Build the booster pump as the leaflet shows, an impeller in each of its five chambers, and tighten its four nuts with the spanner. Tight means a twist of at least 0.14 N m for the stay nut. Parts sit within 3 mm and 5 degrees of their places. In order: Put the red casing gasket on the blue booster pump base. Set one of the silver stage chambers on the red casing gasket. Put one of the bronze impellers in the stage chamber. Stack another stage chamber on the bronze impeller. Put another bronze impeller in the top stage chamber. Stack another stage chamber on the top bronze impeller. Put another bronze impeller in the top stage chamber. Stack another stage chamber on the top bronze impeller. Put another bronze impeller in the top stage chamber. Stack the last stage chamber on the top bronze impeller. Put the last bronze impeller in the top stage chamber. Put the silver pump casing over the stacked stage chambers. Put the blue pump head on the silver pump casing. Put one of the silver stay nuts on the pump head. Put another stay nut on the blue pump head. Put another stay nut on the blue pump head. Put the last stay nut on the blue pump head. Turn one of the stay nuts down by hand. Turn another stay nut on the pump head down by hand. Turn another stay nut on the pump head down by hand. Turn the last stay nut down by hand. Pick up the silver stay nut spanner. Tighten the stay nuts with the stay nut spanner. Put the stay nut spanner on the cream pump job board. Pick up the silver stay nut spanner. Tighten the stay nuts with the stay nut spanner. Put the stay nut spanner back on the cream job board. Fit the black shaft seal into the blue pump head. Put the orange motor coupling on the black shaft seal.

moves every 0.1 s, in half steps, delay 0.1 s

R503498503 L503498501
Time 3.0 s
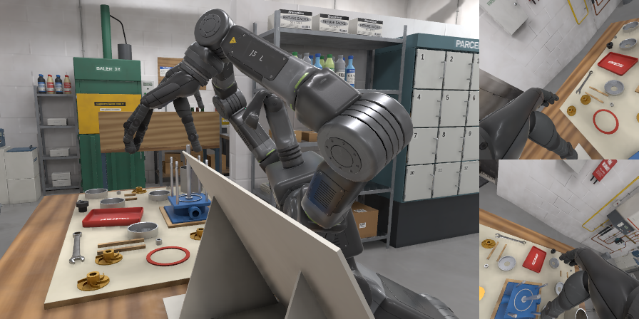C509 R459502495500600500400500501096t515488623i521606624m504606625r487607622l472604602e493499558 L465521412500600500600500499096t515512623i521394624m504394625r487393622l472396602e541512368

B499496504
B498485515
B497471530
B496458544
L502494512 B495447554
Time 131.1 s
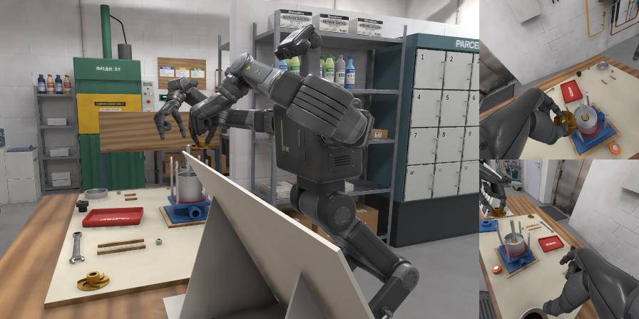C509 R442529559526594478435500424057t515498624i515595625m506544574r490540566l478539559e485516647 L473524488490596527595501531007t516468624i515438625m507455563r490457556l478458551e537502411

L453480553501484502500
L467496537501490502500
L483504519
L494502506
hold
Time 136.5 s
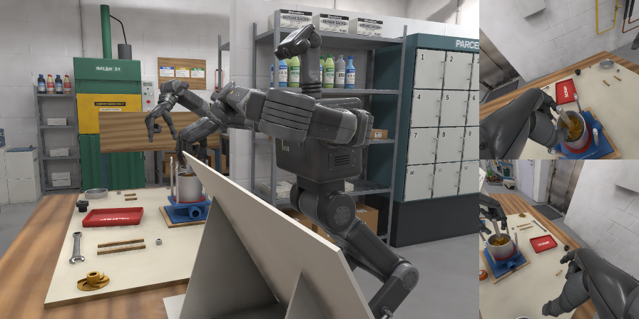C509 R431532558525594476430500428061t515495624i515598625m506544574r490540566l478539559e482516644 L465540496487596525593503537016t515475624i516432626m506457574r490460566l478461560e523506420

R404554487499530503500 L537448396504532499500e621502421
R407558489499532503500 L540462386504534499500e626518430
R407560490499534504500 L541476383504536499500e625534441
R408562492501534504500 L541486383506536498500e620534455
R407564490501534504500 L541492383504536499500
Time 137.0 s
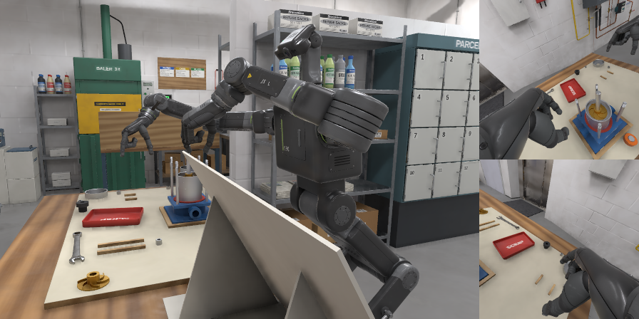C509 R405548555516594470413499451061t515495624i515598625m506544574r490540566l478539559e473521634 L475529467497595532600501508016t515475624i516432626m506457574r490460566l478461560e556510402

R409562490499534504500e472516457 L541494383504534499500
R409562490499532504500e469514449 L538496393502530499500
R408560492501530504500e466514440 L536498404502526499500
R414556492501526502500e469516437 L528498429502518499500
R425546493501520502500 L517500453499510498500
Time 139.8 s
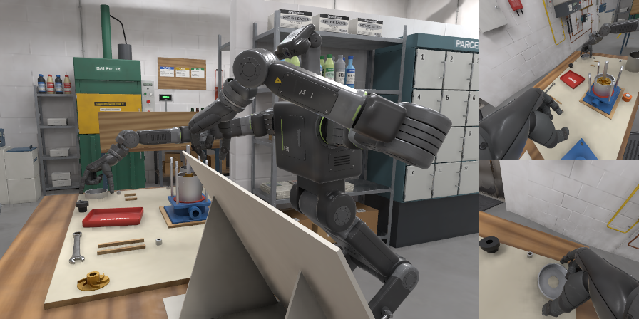C509 R374579551504595468402497480061t515495624i515598625m506544574r490540566l478539559e463531613 L485529440506594534599500483016t515475624i516432626m506457574r490460566l478461560e575514399

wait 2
Rt500505500i500495500
hold
Rt500505500i500496500
Rt500505500i500496500
Rt500505500i500496500
Rt500505500i500496500
Rt499500500i500500499
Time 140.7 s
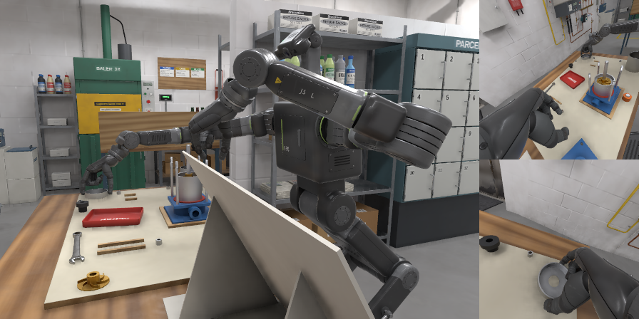C509 R374579551504595468402497480049t515503624i515591625m506544574r490540566l478539559e463532613 L485529440506594534599500483016t515475624i516432626m506457574r490460566l478461560e575514399

Rt500504500i500496500m500500499r500500499
Rt500509501i500491501m500500497r500500497l501500498
Rt501512500i501488501
Rm500500497r500500497l501501497
Rt501512500i501488500m500500497r500500497
Rm500500497l501500498
Rt500512500m500500497r500500497l500500498
Rm500500497l500500498
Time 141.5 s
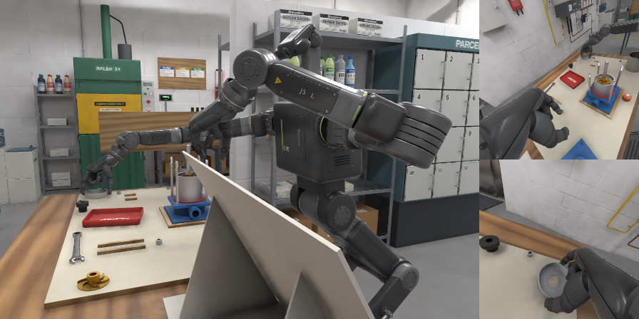C509 R374579551504595468402497480047t515505625i515590625m506544568r490540561l479540555e463532613 L485529440506594534599500483016t515475624i516432626m506457574r490460566l478461560e575514399

R503496501
R503490501m500500497r500501497l500501498
R503480501
R502466499t501512500m500500497l500501498
R506454498
R522440490m500501498r500501499l500501499e502470518
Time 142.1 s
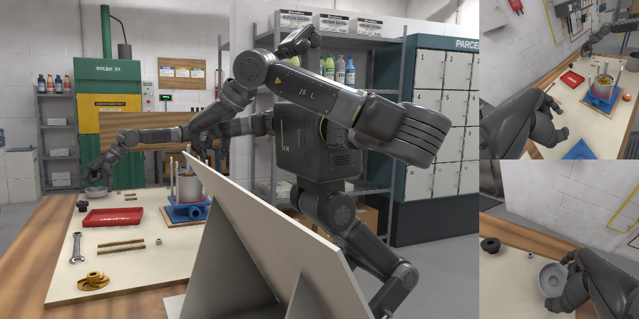C509 R374577551504595468402497480047t515505625i515590625m506544564r490541557l478541552e463531613 L485529440506594534599500483016t515475624i516432626m506457574r490460566l478461560e575514399

R541428479500502500500
R563422467
R577422460r499501499 L503496501
R586424455500502500500
R589428451
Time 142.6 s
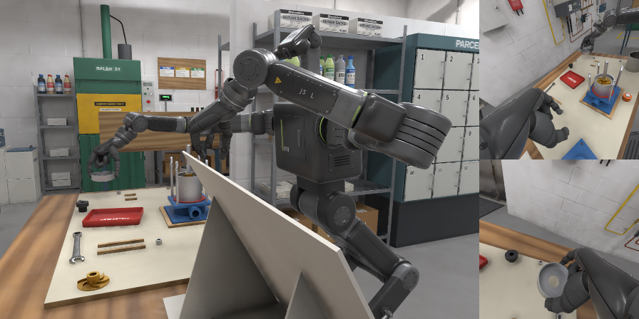C509 R387559544503595468402497481047t515505625i515590625m506545562r490542556l478542551e465522621 L485529440506594534599500483016t515475624i516432626m506457574r490460566l478461560e575514399

R592432448
R594434448499500498500e501468502
R598436446499502498500
R598438446 L503498501
R598442446
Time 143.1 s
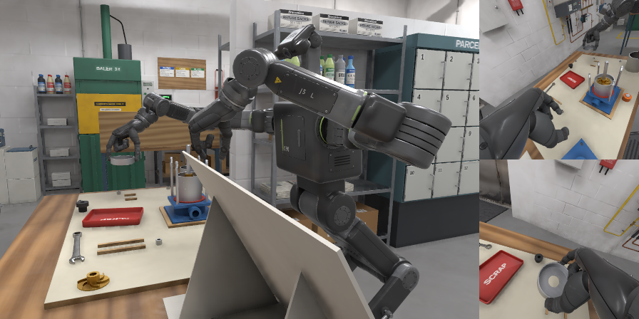C509 R407544533502594467401496483047t515505625i515590625m506545562r490543556l478542551e466516622 L485529440506594534599500483016t515475624i516432626m506457574r490460566l478461560e575514399

R598442446500502500500
R600444446
R600446446e486458456
R601448445501500497500
R600452446501502497500
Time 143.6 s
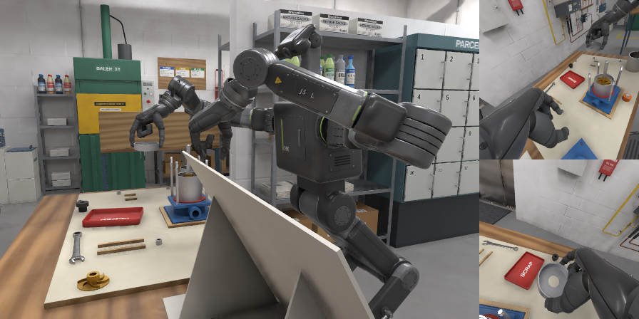C509 R430531520501594467401496485047t515505625i515590625m506545562r490543556l478542551e463509615 L485529440506594534599500483016t515475624i516432626m506457574r490460566l478461560e575514399

R603456444
R603458444
R596468449500500500500
R586480455e497464431
R563496467e500474453
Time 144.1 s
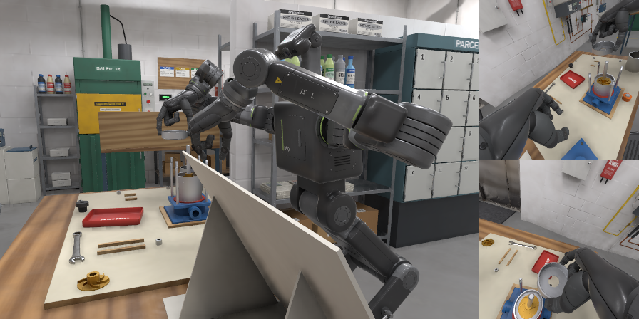C509 R455521506501595467401497486047t515505625i515590625m506545562r490543556l478542551e461499599 L485529440506594534599500483016t515475624i516432626m506457574r490460566l478461560e575514399

R538508482
R517510494
R504502501
R501498504t502512500
hold
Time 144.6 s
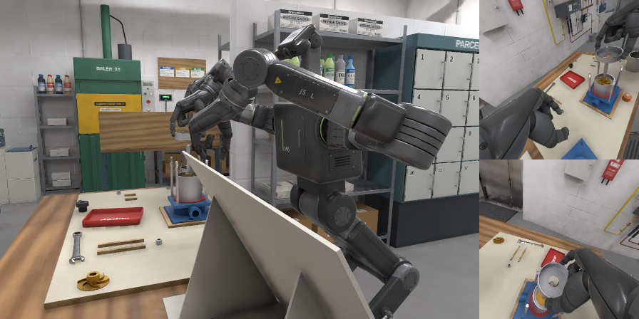C509 R464522501501595468401497486047t515505625i515590625m506545562r490543556l478542551e460496592 L485529440506594534599500483016t515475624i516432626m506457574r490460566l478461560e574514399

hold
R501504502497504499500
R501510502496508499500
R501520504
R501528504498504501500
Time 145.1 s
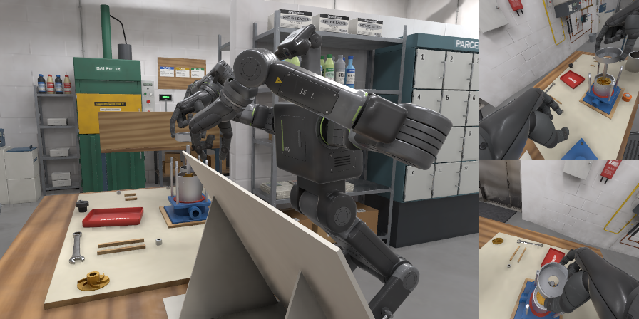C509 R464523501501594466401497489048t516505625i515590625m506545562r490543556l478542551e460496592 L485529440506594534599500483016t515475624i516432626m506457574r490460566l478461560e575514399

R501536504
R501544504
R501556504
R501566502
R501564504
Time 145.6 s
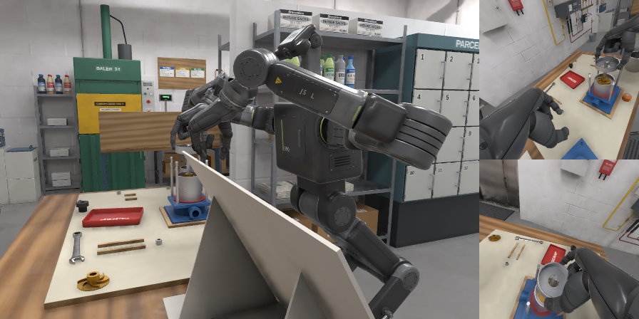C509 R464533501500594466401497490048t516505625i515590625m506545562r490543556l478542551e459502592 L485529440506594534599500483016t515475624i516432626m506457574r490460566l478461560e575514399

R501554504
R501540504e498522501
R503532503e498514505
R501522502e499510503
R501516502e499510498
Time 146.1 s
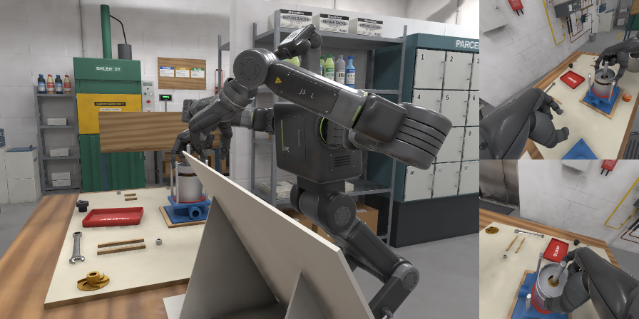C509 R464546501500594466401497490048t516505625i515590625m506545562r490543556l478542551e458509593 L485529440506594534599500483016t515475624i516432626m506457574r490460566l478461560e575514399

Re499504498
hold
R501498504
hold
Rt499512500
hold
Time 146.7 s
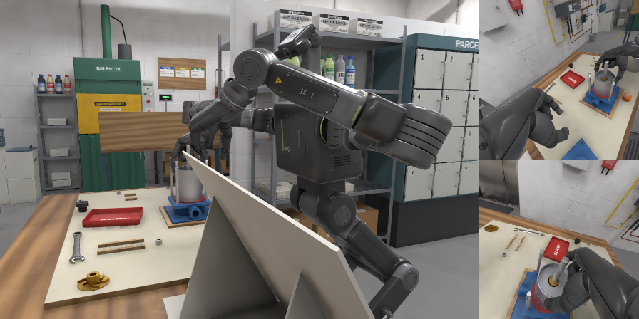C509 R464549501500594466401497490048t516505625i515590625m506545562r490543556l478542551e458510593 L485529440506594534599500483016t515475624i516432626m506457574r490460566l478461560e575514399

hold
hold
R501500504
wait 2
Rt500506500i500494500
Rt499500500i499500500
Rt500499500i500501500
Rt500498500i500501500
Rt500498500i500502500
Rt500497500i500503500
Rt500496500i500504500m500499504r500500503l501498502
Rt500496500m500499506r500499504l500499503
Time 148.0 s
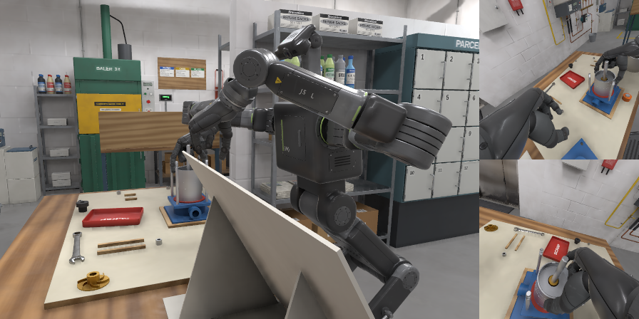C509 R464549501500594466401497490052t515502624i515593625m506545562r490543556l478542551e458511593 L485529440506594534599500483016t515475624i516432626m506457574r490460566l478461560e574514399

Rm500500507r500498507l501498505
Rm500500506l500499504
Rm500500506r500501503
Rr500500502l500500502
Rr500500502
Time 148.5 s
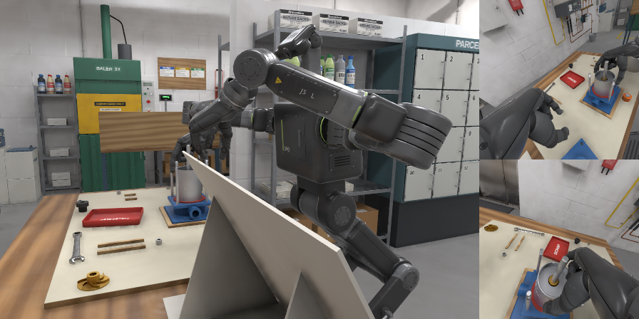C509 R464549501500594466401497490057t515498624i515596625m506544572r490541563l478540557e458511593 L485529440506594534599500483016t515475624i516432626m506457574r490460566l478461560e575514399

Rl501500502
Rr500500502
R501496502r500499501 L501498502i499499499
R501486502 L494498496500496500500
R501472504 L483500489500490500500
R500448506500496500500 L472506480498482501500
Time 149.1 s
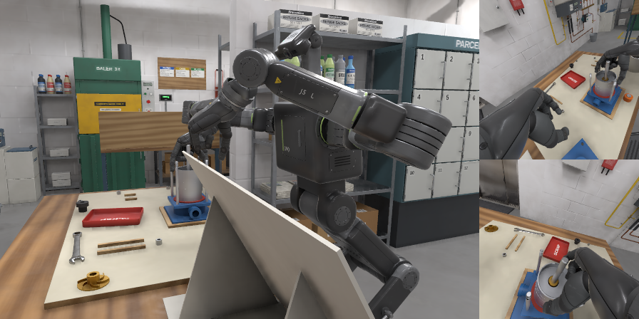C509 R464547501500594466401497490057t515498624i515596625m506544574r490540566l479540559e458510593 L484529439505594534599500485016t515475624i515431625m506456574r490460566l478461560e574514399

R497430516499490498500 L463512473498474501500
R485424541499480498500 L457518469498468501500
R475432568499472498500e522486605 L457522469498462501500
R466450590500466500500e534502630 L458524470498460501500
R465466597500462500500e544514631 L461524474498460501500
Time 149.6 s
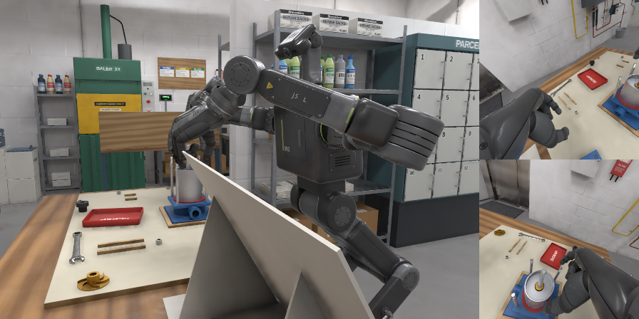C509 R460532510506594466403498476057t515498624i515596625m506544574r490540566l479540559e460505604 L474533431497594534600500510017t515475624i515431625m506456574r490460566l478461560e571515399

R465482597499462498500 L463528475498460501500
R466488595499460498500 L465528474498460501500
R466494595501460497500 L468528475498460501500
R464496596502460499500 L470526475498460501500
R463498598500462500500 L470526477498460501500
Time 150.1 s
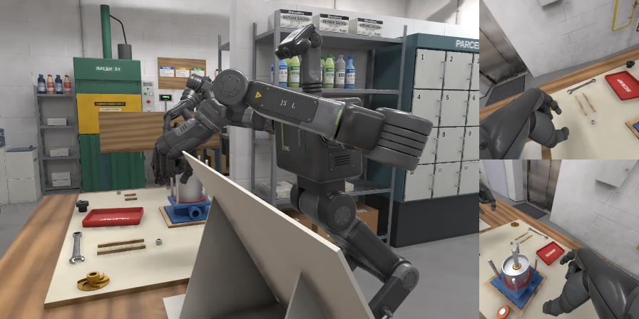C509 R452529533518594471416499446057t515498624i515596625m506544574r490540566l479540559e472511633 L465540425486594530591500542017t515475624i515431625m506456574r490460566l478461560e568516399

R463500600500464500500 L470528477498458501500
R467500592500468500500 L471526478498460501500
R471500580502474499500 L471528478497460499500e464500506
R479500561502482499500 L470528477497460499500e458498508
R487500541502488499500e512496511 L469526477498458501500
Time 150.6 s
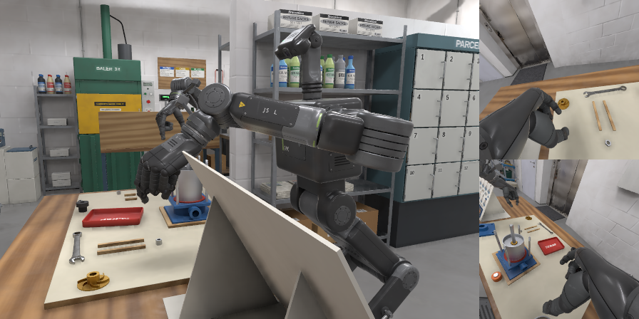C509 R444529555526594476433500426057t515498624i515596625m506544574r490540566l479540559e483516646 L457548419478595523571500570017t515475624i515431625m506456574r490460566l478461560e561517401

R495498521e509492507 L470528477498460501500
R499498509501498502500e503496501 L469528477498460501500
Re500502500 L470532477497460499500
L469530477497460499500
L466530476497460499500
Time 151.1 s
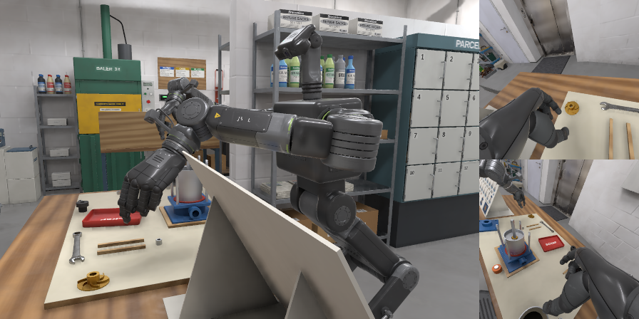C509 R442529559526594478436500423057t515498624i515596625m506544574r490540566l479540559e485516648 L448555412472595513544501590017t515475624i515431625m506456574r490460566l478461560e550518404

L465532474499460498500
L462532471499460498500
L460534470500460500500
L460532470498462501500
L462528471498468501500
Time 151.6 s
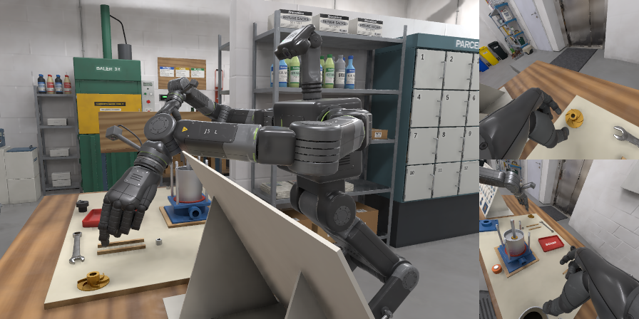C509 R442529559526594478436500424057t515498624i515596625m506544574r490540566l479540559e485515648 L438564405471596503511501599017t515475624i515431625m506456574r490460566l478461560e535521411

L470522477497476499500
R504496499 L479514482500484500500
L490506491500492500500
hold
L502498499
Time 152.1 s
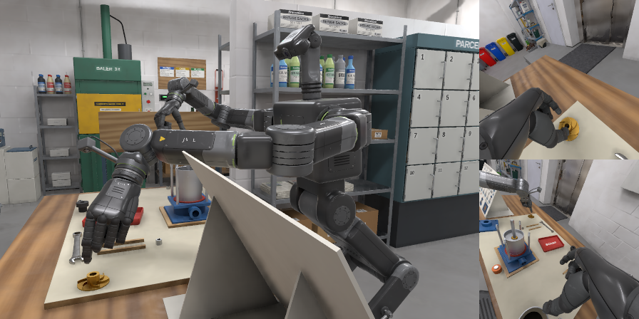C509 R442529559526594478436500424057t515498624i515596625m506544574r490540566l479540559e485515648 L432568400471596498496501600017t515475624i515431625m506456574r490460566l478461560e525523418

hold
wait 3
R503498497
L503498497
hold
hold
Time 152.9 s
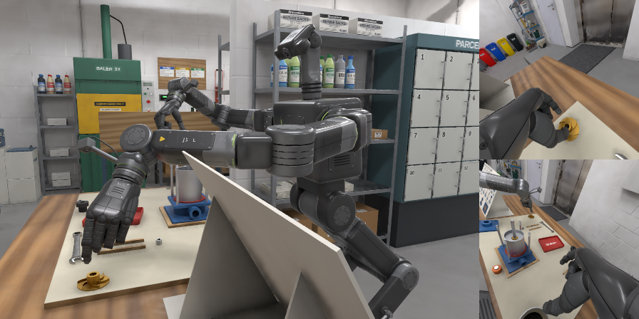C509 R442529559526594478436500424057t515498624i515596625m506544574r490540566l479540559e485515647 L432568400471596498496501600017t515475624i515431625m506456574r490460566l478461560e525523418

hold
L503512503
L503526503
L503540503
L503544501
L503540501e499514503
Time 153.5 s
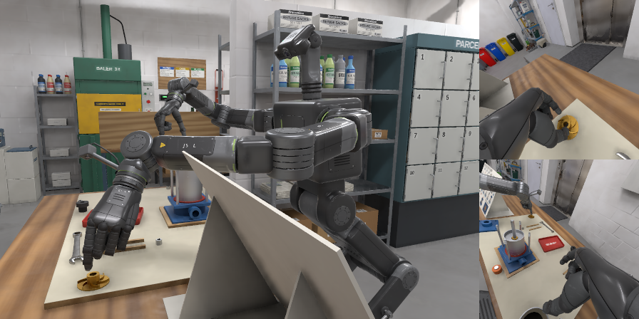C509 R442529559526594478436500424057t515498624i515596625m506544574r490540566l479540559e485515647 L433573400471596497496501600017t515475624i515431625m506456574r490460566l478461560e525525418

L503530501
L502514499
hold
hold
hold
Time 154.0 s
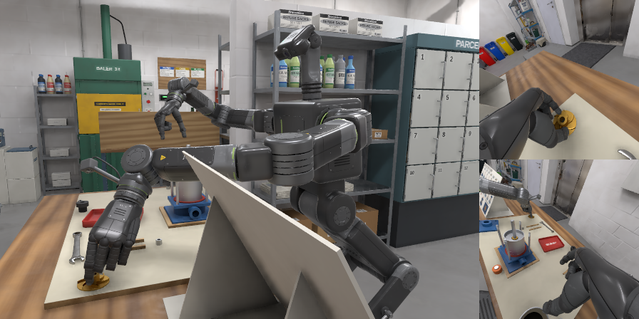C509 R442529559526594478436500424057t515498624i515596625m506544574r490540566l479540559e485515647 L433579401471596498496501600016t515475624i515431625m506456574r490460566l478461560e525528419

Lt500498500i500501500
Lt500495500i500503500
hold
Lt500495500i500503500
Lt500495500i500504500
hold
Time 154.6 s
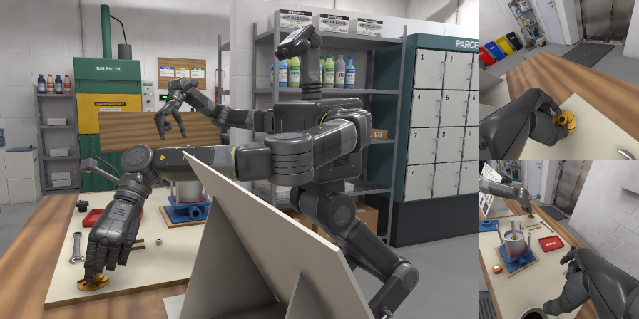C509 R442529559526594478436500424057t515498624i515596625m506544574r490540566l479540559e485516647 L433579401471596498496501600011t515472625i515434625m506457574r490460566l478461560e525528419

Lt499495500i500504500
Lt499495500i500499500
Lt499497499i500502499
Lt500493497i501507498m500500498r500499498l501500498
Lt501490496i502512497m500500497r500500497
Lt501489497m500500497r500500497l501499497
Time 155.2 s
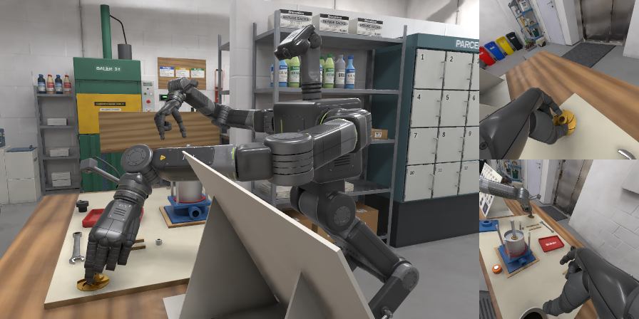C509 R442529559526594478436500424057t515498624i515596625m506544574r490540566l479540559e485516647 L433579401471596498496501600008t516469624i515436625m506456573r490460565l479461559e525528419

Lm500500497r500500497
Lm500500497r500500497l501500497
Lt500489497m500500497r500500497l500500498
Lm500500497r500500497l500500498
Lm500500497r500500497l500500498
hold
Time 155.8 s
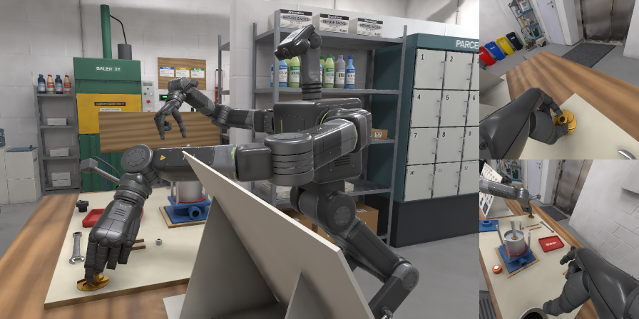C509 R442529559526594478436500424057t515498624i515596625m506544574r490540566l479540559e485516647 L433579401471596498496501600007t516468624i516436625m506456568r490460560l479460555e525528419

L502498499m500500497r500499498l500499498
L502492499
L502480499
L503466501t501493498i501507498m500499498r500499499l500499499
L507452508498502501500t501496499i500504499m500499500r499498499
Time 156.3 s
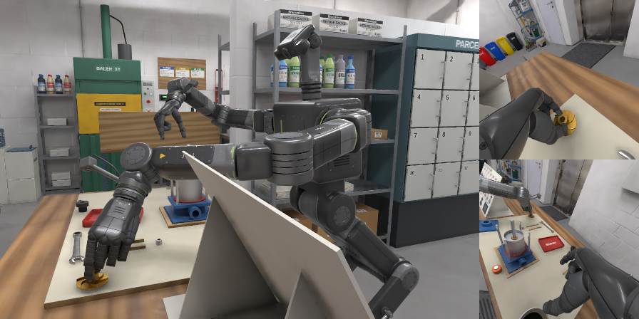C509 R442529559526594478436500424057t515498624i515596625m506544574r490540566l479540559e485516647 L432577401471596498496501600007t515468624i516436625m506456564r490459558l479459552e525527419

L511442524500506500500m500500501r499499500l500500501
L517432543500508500500t501494499i500506499
L522428562500512500500t501493498i501507498e512466487
L527424575500514500500t501492498i501509498m500499499r500499499l500499499
L530428585500516500500t501491497i502510497
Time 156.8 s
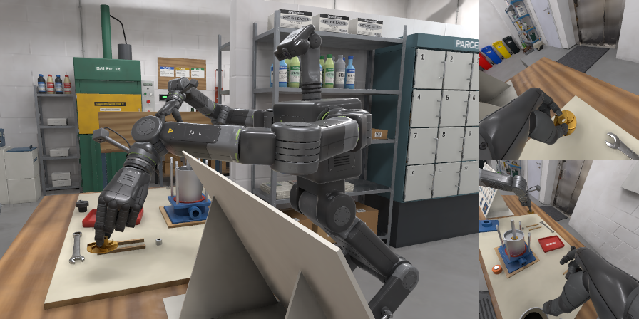C509 R442529559526594478436500424057t515498624i515596625m506544574r490540566l479540559e485516647 L436562410471596499502502600007t516468624i515436625m506456565r490458558l478459553e527522416

L532432590500518500500t501490497i502511497
L532436590500518500500m500500499r500499499
L533438592502520499500t501489497e497470503
L533438594502520499500l501500499
L534442596502520499500
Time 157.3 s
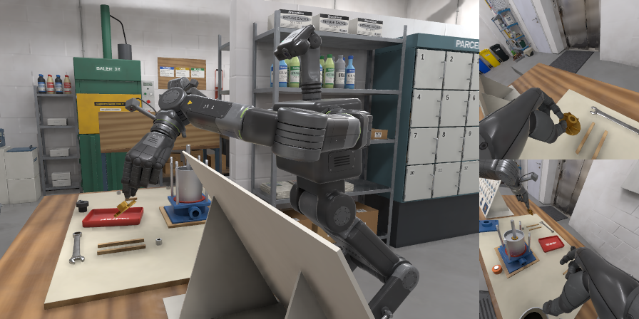C509 R442529559526594478436500424057t515498624i515596625m506544574r490540566l479540559e485516647 L443547432471596503517502598000t516460622i517445623m506455563r490457556l478458551e529515415

L534444596502520499500e483470517
L533446599499522498500t499504503i499496503m500501512r500503510l501503509e487446517
L533446599500522500500e491420522
Re500500500 L535450598500520500500t499502502i499498502e495410527
L526464567502514499500t499497500i500504500l500500502e497434522
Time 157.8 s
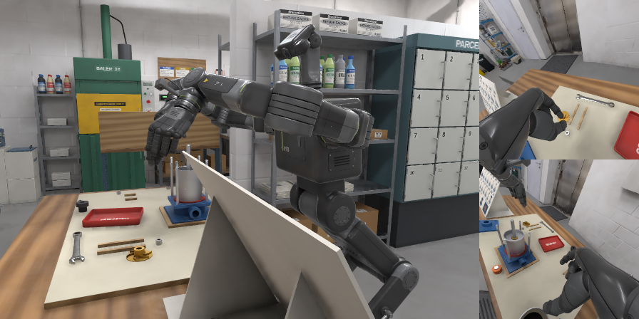C509 R442529559526594478436500423057t515498624i515596625m506544574r490540566l479540559e485515647 L450534456471595508534502594000t516462624i516442625m506457573r490460565l479461559e526504418

Lt499495500i500505500
Li501505500
Lt500498500i500504500
Lt501495498i501506498m500500499r500500499
Lt501490496i502510496m500500497r500500497l500500498
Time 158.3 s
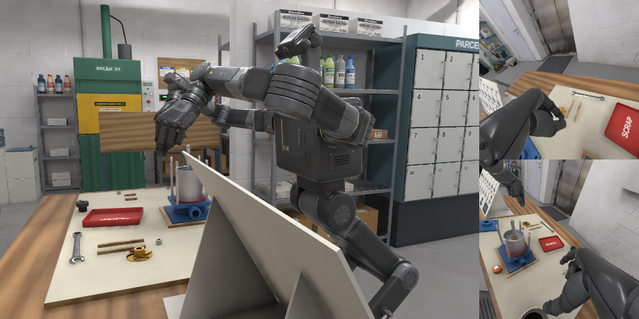C509 R442529558526594478436500423057t515498624i515596625m506544574r490540566l479540559e485515647 L453531462472596510538502592000t515459625i516446626m506456574r490460566l479461560e526495421

Lt501491497i502508497r500500498l501500498
L502500493t501495498i501505498r500500498
L500502481500502500500t500505500i499496500m500500501r500500501l501500500
R503498497 L496514465500506500500t500516500i498486500m500500502r500500502l500500501
L494530453500512500500t500518500i498484500m500500503
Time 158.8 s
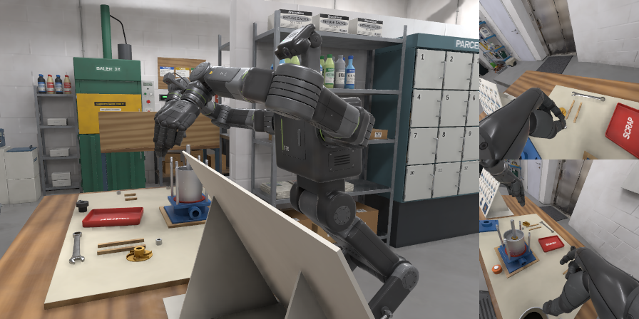C509 R442529559526594478436500424057t515498624i515596625m506544574r490540566l479540559e485515647 L452531460473596510539502592000t515460624i517446625m506456572r490460564l479461558e527496420

L492550441500516500500t500514500l500500501
L491566433501522502500t500506500r500500501l500500501
L490576431501526502500
L490582431500528500500e551546463
L489582434500528500500e550542467
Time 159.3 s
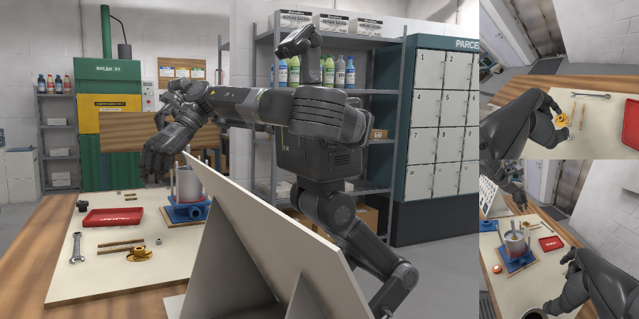C509 R442529559526594478436500424057t515498624i515596625m506544574r490540566l479540559e485515647 L450546446475596515554501584017t515476624i515431625m506456575r490460566l479461559e536505411

L490584436501526502500e546540473
L491576439501524502500
L491566446501520502500
L493548456499514503500
L495534468
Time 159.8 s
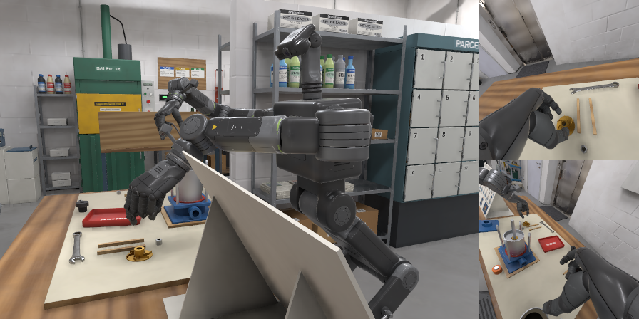C509 R442529558526594478436500424057t515498624i515596625m506544574r490540566l479540559e485515647 L447565432478596520570501571017t515476624i515431625m506456575r490460566l479461560e546515405

L498516482500504500500
L502506493500502500500
hold
hold
hold
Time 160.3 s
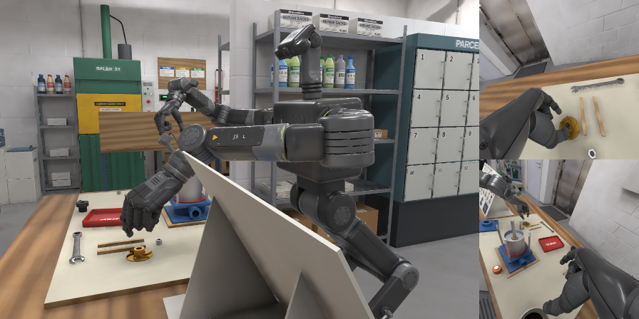C509 R442529558526594478436500424057t515498624i515596625m506544574r490540566l479540559e485515647 L446568428478596520572502570017t515476624i515431625m506456575r490460566l479461560e548517404

L500506500
L498516501
L498530501
L498536501
L502538499
L502532499
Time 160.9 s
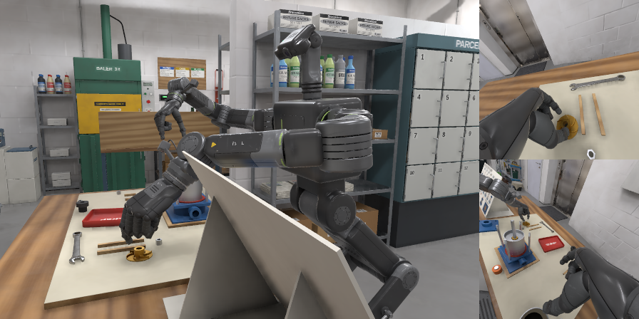C509 R442529558526594478436500424057t515498624i515596625m506544574r490540566l479540559e485515647 L446574428479596520572502570017t515476624i515431625m506456575r490460566l479461560e547519405

L502524499e496504501
L503516501
L502506499
hold
hold
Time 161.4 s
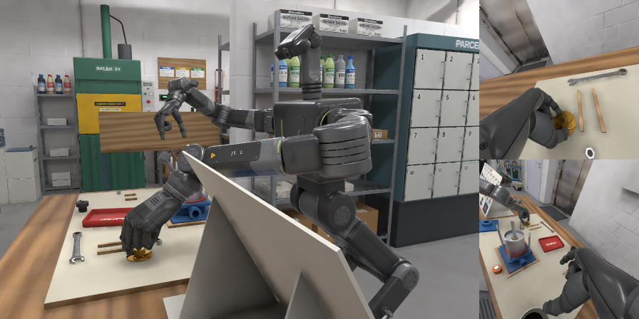C509 R442529559526594478436500424057t515498624i515596625m506544574r490540566l479540559e485515647 L446579429478596520572502570017t515475624i515431625m506456575r490460566l479461560e546521405

Lt500500501
hold
Lt500496500i500505500
Lt500495500
Lt500494500i500505500
Li500505500
L502504499t499495500i500505500
